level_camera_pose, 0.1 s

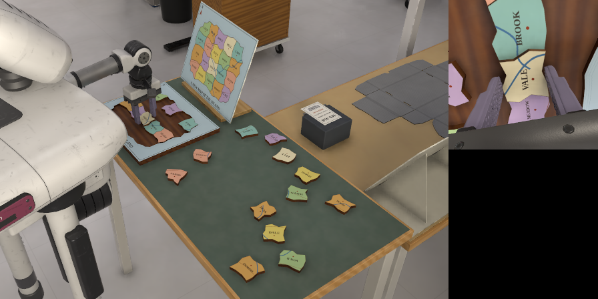R -258 943 1358, 0 100 0, -74 0 -68, 50. Base. Camera 973, 0 62 78, 100 1 0
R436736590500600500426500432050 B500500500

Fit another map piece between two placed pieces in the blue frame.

R436736590500600500426500432041
